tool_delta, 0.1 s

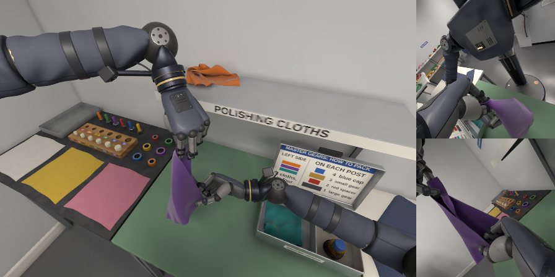R -31 467 255, -83 15 -54, -54 0 84, 0, tips 15 37 124, 24 52 126, 6 53 126, -10 40 66, -21 39 60. L -55 299 275, -1 100 0, -51 0 86, 0, tips 14 -41 125, 23 -48 125, 6 -52 126, -10 -43 56, -22 -42 51. Head 0 43. Camera 721, 0 68 73, 100 0 0

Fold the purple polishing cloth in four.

R500500500t500505500i500495498m500494500r500500499l500499499 Lt504469485i496514494m498517491r500500500l500500500
